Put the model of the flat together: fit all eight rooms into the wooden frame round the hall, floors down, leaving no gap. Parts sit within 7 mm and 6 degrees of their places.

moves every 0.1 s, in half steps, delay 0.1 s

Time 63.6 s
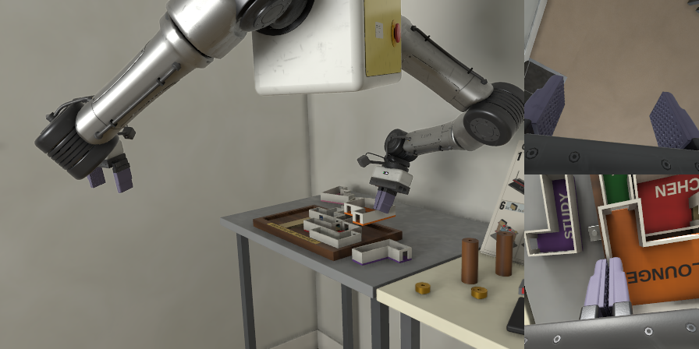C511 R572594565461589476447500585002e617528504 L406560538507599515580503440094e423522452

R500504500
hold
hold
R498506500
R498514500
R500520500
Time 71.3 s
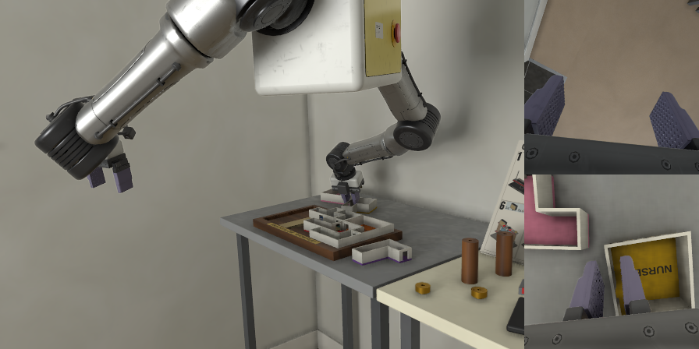C511 R568609655523589538585500447022e597539572 L406560538507599515580503440094e423522452

hold
hold
hold
hold
hold
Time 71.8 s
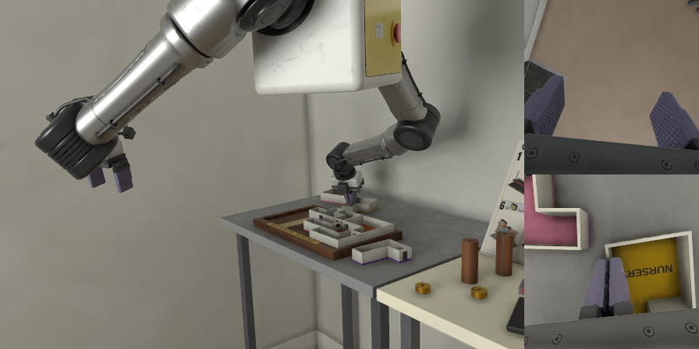C511 R568609655523589538585500447002e597539572 L406560538507599515580503440094e423522452

R500498500
R500492500e506492504
R498480500e516482512
R496464498e530464522
R490448494500496500500e542448528
R474442482500478500500e546446520
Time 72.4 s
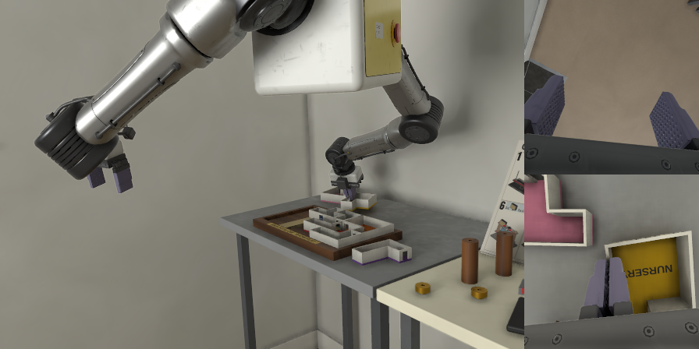C511 R568604654523589539585501448002e601535574 L406560538507599515580503440094e423522452

R454444470500458500500
R446458464498444500500
R446470466500438500500
R448480466500436500500
R450486466500434500500e520466510
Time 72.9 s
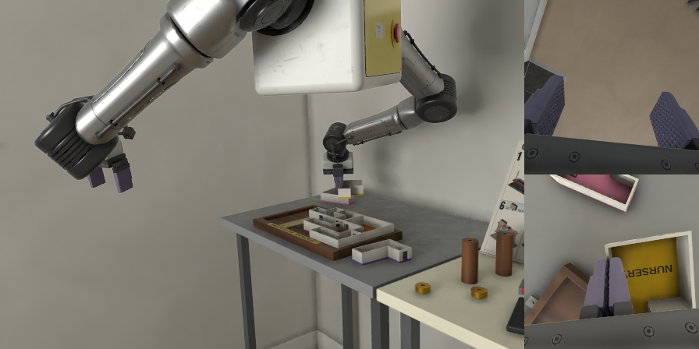C511 R557592647507589545599500483002e612523577 L406560538507599515580503440094e423522452

R452490468500434500500e516462516
R454492470500436500500e512454528
R456492470500436500500e506448538
R458494470498436500500e500448542
R458496468498436500500e496460534
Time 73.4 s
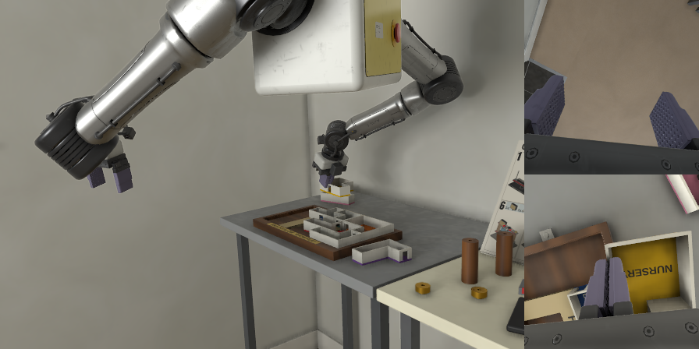C511 R543590638479589540588500548002e616512583 L406560538507599515580503440094e423522452

R458496468500438500500e492468532
R458496468500436500500e484452548
R460498470500436500500e468436568
R460498470500436500500e452426580
R462498468500438500500e434424584
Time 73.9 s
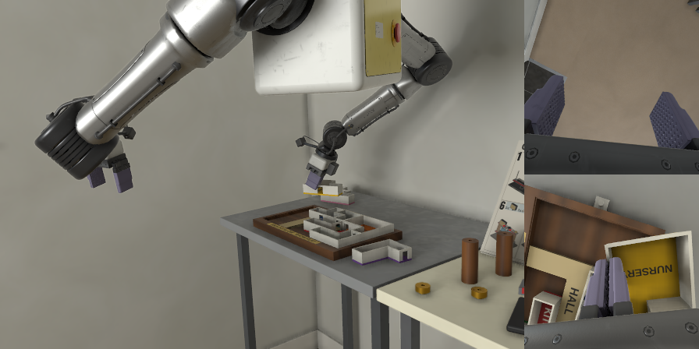C511 R532589629460589521546500589002e612499595 L406560538507599515580503440094e423522452

R464498468500444500500
R468500472500452500500
R470500474498456500500
R474498478500458500500e450476532
R476498484502462498500
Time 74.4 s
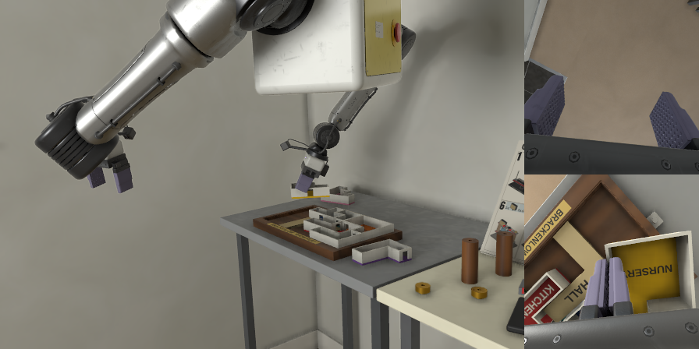C511 R523589621454589500500500600002e593483614 L406560538507599514580503440094e423522452

R476502474500462498500
R464504468500454500500
R458506462500446502500
R458516462500452502500
R464522470500464500500
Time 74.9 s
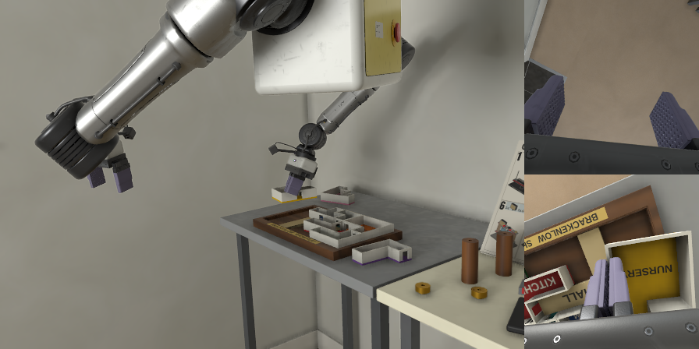C511 R514590613458589482459500591002e592491613 L406560538507599514580503440094e423522452

R476524480500478500500
R488520492
R498512498
R500504500
hold
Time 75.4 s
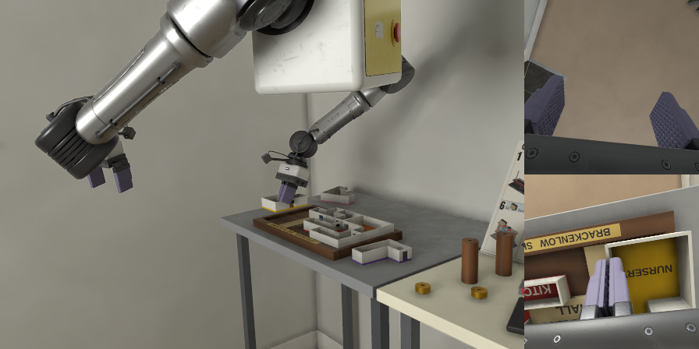C511 R510595609461589476447500585002e591504609 L406560538507599515580503440094e423522452

hold
R502508500
R504516500500500498500
R502522500
R500522500
R500524498
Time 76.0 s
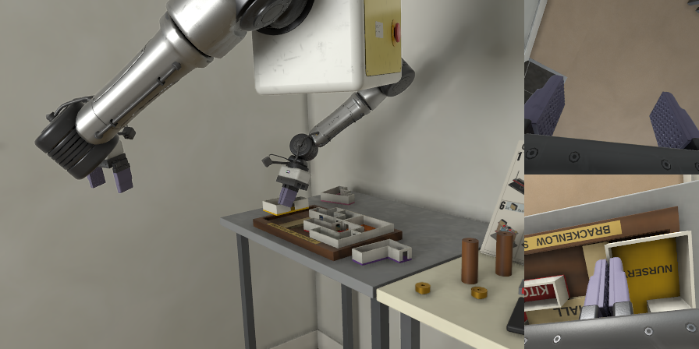C511 R510598610462589476447500585002e590506608 L406560538507599515580503440094e423522452

R502526498
R502524500
R500518502
R498514502
R498510500
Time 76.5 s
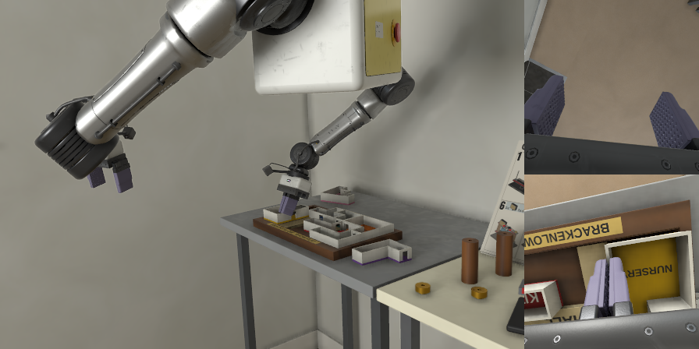C511 R510604609462589476447500585002e590512605 L406560538507599515580503440094e423522452

R498508498
R498506498
R500504498
hold
hold
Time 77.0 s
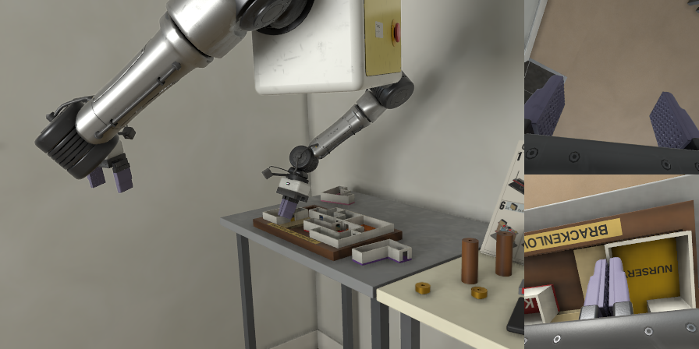C511 R510606609462589476447500585002e589514604 L406560538507599515580503440094e423522452

R502502498500500500520
hold
R500502500
hold
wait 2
R500496500
